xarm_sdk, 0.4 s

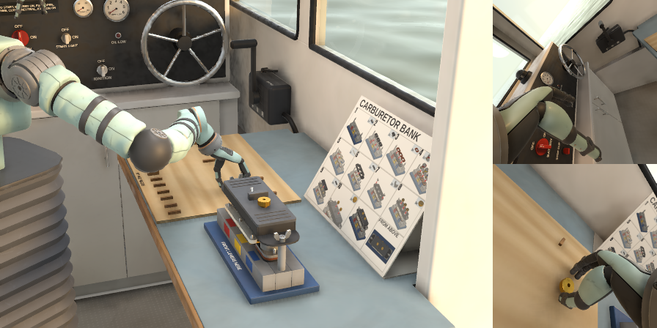R 444 -438 34, 0 0 -100, 74 -67 0, 36, tips 12 15 104, 18 64 105, 4 64 105. L 441 370 383, 0 0 -100, -100 0 0, 81, tips 13 10 103, 18 -89 104, 3 -89 105. Base. Camera -817 -1516 786, 72 58 -39, 63 -78 0
right.set_servo_cartesian([444.2, -438.2, 34.4, -180.0, 0.0, 47.7])
right.set_gripper_position(384)
right.move_thumb(12.5, 14.9, 103.9)
right.move_index(17.8, 63.5, 104.9)
right.move_middle(3.7, 64.1, 105.1)
left.set_servo_cartesian([440.9, 369.6, 382.5, -179.9, 0.1, -90.0])
left.set_gripper_position(850)
left.move_thumb(12.7, 10.3, 103.3)
left.move_index(17.8, -89.0, 104.3)
left.move_middle(3.5, -89.5, 105.3)
base.move(0.0, 0.0, 0.0)

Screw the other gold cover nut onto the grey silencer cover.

right.set_servo_cartesian([443.8, -439.1, 24.8, -180.3, 0.1, 47.6])
right.set_gripper_position(385)
right.move_thumb(12.1, 15.0, 103.9)
right.move_index(17.7, 62.9, 104.9)
right.move_middle(3.7, 64.2, 105.1)
left.set_servo_cartesian([440.6, 369.5, 382.7, -179.9, 0.2, -90.0])
